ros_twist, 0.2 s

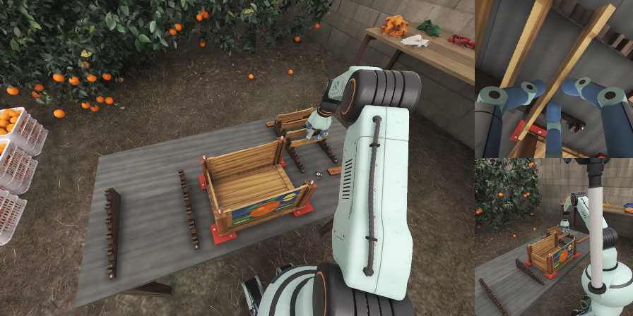R 524 -343 91, 7 0 -100, -100 0 -7, 24, tips 0 -20 146, 17 10 147, -17 10 146. Base. Head -18 52. Camera 44 186 721, 59 -20 -79, -32 -95 0

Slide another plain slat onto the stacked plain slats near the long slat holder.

twist: {linear: {x: -0.004, y: 0.000, z: -0.056}, angular: {x: 0.00, y: 0.00, z: 0.00}}
gripper: {position: 0.016}
thumb: {thumb_x: 0.000, thumb_y: 0.013, thumb_z: 0.000}
index: {index_x: -0.012, index_y: -0.008, index_z: 0.000}
middle: {middle_x: 0.006, middle_y: -0.002, middle_z: 0.000}
cmd_vel: {linear: {x: 0.000, y: 0.000}, angular: {z: 0.00}}
head: {pan: 0.00, tilt: 0.00}
